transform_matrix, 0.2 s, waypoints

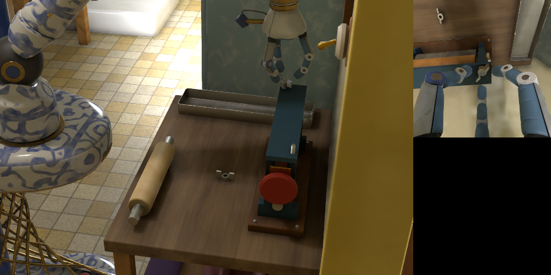R 616 146 215, 7 0 -100, 55 84 4, 40, tips 0 -28 147, 24 14 146, -24 14 146. Base. Camera 726 -1081 840, -19 82 -55, 97 22 0
matrix: -0.834 0.546 0.075 0.616 0.548 0.837 0.004 0.146 -0.060 0.044 -0.997 0.215; gripper: 0.040; thumb: 0.000 -0.028 0.147; index: 0.024 0.014 0.146; middle: -0.024 0.014 0.146
base: 0.000 0.000 0.000

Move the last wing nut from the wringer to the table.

matrix: -0.834 0.546 0.076 0.618 0.548 0.836 0.004 0.147 -0.061 0.045 -0.997 0.205; thumb: 0.000 -0.029 0.147
